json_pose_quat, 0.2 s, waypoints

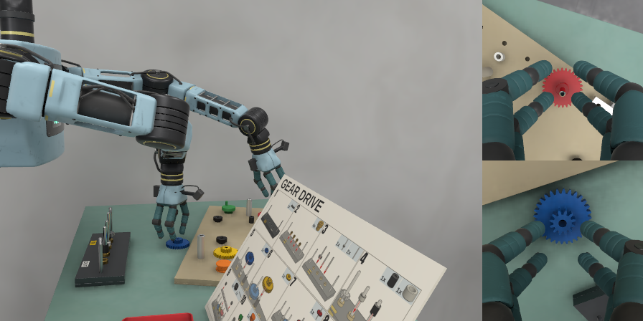R 378 114 37, 0 0 -100, -56 -83 0, 33, tips 19 -24 132, 19 25 131, -19 24 131, -19 -25 131. L 678 145 131, 36 10 -93, 28 -96 0, 19, tips 19 18 131, 19 -18 131, -19 -17 131, -19 17 131. Base. Camera 275 -947 424, 26 95 -17, 97 -26 3
{"right": {"position": [0.378, 0.114, 0.037], "rotation": [0.002, 0.956, -0.294, 0.000], "gripper": 0.033, "thumb": [0.019, -0.024, 0.132], "index": [0.019, 0.025, 0.131], "middle": [-0.019, 0.024, 0.131], "ring": [-0.019, -0.025, 0.131]}, "left": {"position": [0.678, 0.145, 0.131], "rotation": [0.027, -0.972, -0.136, -0.188], "gripper": 0.019, "thumb": [0.019, 0.018, 0.131], "index": [0.019, -0.018, 0.131], "middle": [-0.019, -0.017, 0.131], "ring": [-0.019, 0.017, 0.131]}, "base": [0.000, 0.000, 0.000]}

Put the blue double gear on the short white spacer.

{"right": {"position": [0.378, 0.113, 0.025], "rotation": [0.001, 0.956, -0.294, 0.001], "middle": [-0.019, 0.024, 0.132], "ring": [-0.019, -0.024, 0.131]}, "left": {"thumb": [0.019, 0.017, 0.132]}}
